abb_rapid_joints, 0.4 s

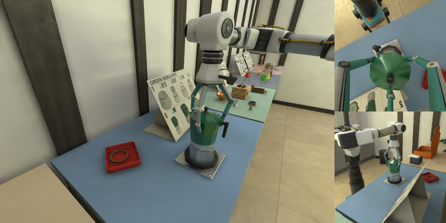R joints 100 31 -88 99 -85 94 -141, 498 -34 159, 0 0 -100, 88 48 0, 93, tips 0 -53 199, 45 26 199, -47 28 199. Torso joints 287. Camera 373 439 419, 46 -78 -41, -86 -51 0
MoveAbsJ [100.0,31.0,-87.9,98.6,-85.4,93.9,-140.7], vmax, fine, tool0;
g_MoveTo 93.3;
Set_thumb [0.0,-52.8,198.8];
Set_index [45.1,25.6,199.4];
Set_middle [-46.9,27.6,199.4];
Set_torso [286.7];

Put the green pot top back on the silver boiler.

MoveAbsJ [101.6,30.8,-90.0,98.1,-84.4,92.6,-80.1], vmax, fine, tool0;
g_MoveTo 77.9;
Set_thumb [0.0,-29.9,196.8];
Set_index [18.1,10.5,195.4];
Set_middle [-20.9,6.6,195.4];
